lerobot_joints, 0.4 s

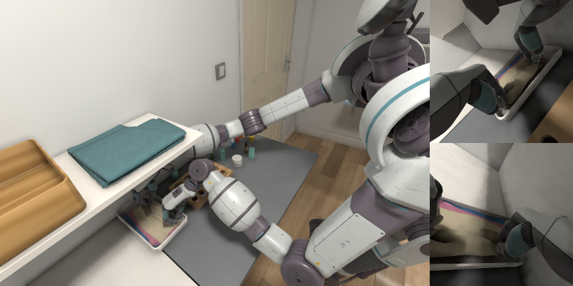R joints 77 10 -59 62 51 -50 -5, 883 118 41, 5 6 -100, 70 71 8, 0, tips 22 49 152, 30 68 154, 6 68 153. L joints 40 9 -24 104 -26 -98 60, 714 171 43, 9 9 -99, -70 -70 -12, 0, tips 21 -53 151, 30 -67 154, 6 -68 153. Torso joints 484. Base. Camera 356 604 755, 27 -78 -57, -96 -27 -9
{"right_j1.pos": 76.6, "right_j2.pos": 10.0, "right_j3.pos": -58.7, "right_j4.pos": 62.2, "right_j5.pos": 51.4, "right_j6.pos": -50.0, "right_j7.pos": -4.6, "right_grip.pos": 0, "right_thumb_x.pos": 22.0, "right_thumb_y.pos": 48.8, "right_thumb_z.pos": 151.6, "right_index_x.pos": 29.7, "right_index_y.pos": 67.8, "right_index_z.pos": 153.8, "right_middle_x.pos": 6.3, "right_middle_y.pos": 68.4, "right_middle_z.pos": 153.1, "left_j1.pos": 39.8, "left_j2.pos": 8.9, "left_j3.pos": -23.8, "left_j4.pos": 104.3, "left_j5.pos": -25.7, "left_j6.pos": -97.8, "left_j7.pos": 60.2, "left_grip.pos": 0, "left_thumb_x.pos": 20.7, "left_thumb_y.pos": -52.7, "left_thumb_z.pos": 151.3, "left_index_x.pos": 29.7, "left_index_y.pos": -67.0, "left_index_z.pos": 153.9, "left_middle_x.pos": 5.7, "left_middle_y.pos": -67.8, "left_middle_z.pos": 153.5, "t1.pos": 483.6, "forward.pos": 0.0, "left.pos": 0.0, "turn_left.pos": 0.0}

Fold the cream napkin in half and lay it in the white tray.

{"right_j1.pos": 77.0, "right_j2.pos": 8.5, "right_j3.pos": -58.7, "right_j4.pos": 60.0, "right_j5.pos": 51.2, "right_j6.pos": -49.4, "right_j7.pos": -5.0, "right_grip.pos": 0, "right_thumb_x.pos": 21.9, "right_thumb_y.pos": 50.1, "right_thumb_z.pos": 151.4, "right_index_x.pos": 29.9, "right_index_y.pos": 65.0, "right_index_z.pos": 153.1, "right_middle_x.pos": 6.4, "right_middle_y.pos": 67.5, "right_middle_z.pos": 152.9, "left_j1.pos": 39.8, "left_j2.pos": 9.4, "left_j3.pos": -23.1, "left_j4.pos": 103.7, "left_j5.pos": -25.2, "left_j6.pos": -96.9, "left_j7.pos": 60.0, "left_grip.pos": 0, "left_thumb_x.pos": 22.2, "left_thumb_y.pos": -54.9, "left_thumb_z.pos": 150.8, "left_index_x.pos": 29.4, "left_index_y.pos": -65.1, "left_index_z.pos": 153.0, "left_middle_x.pos": 6.1, "left_middle_y.pos": -67.5, "left_middle_z.pos": 153.4, "t1.pos": 483.6, "forward.pos": 0.1, "left.pos": 0.1, "turn_left.pos": 0.0}
